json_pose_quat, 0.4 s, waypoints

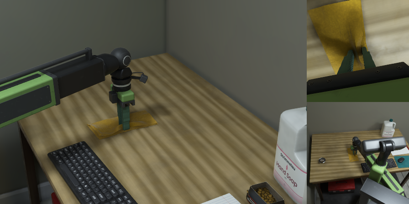R 402 578 15, 2 -2 -100, 64 -77 3, 25. Camera 886 -944 948, -21 86 -47, 97 23 -1
{"arm": {"position": [0.402, 0.578, 0.015], "rotation": [0.013, 0.941, 0.339, 0.005], "gripper": 0.025}}

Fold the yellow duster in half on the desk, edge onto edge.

{"arm": {"position": [0.400, 0.580, 0.014], "rotation": [0.015, 0.941, 0.339, 0.005]}}
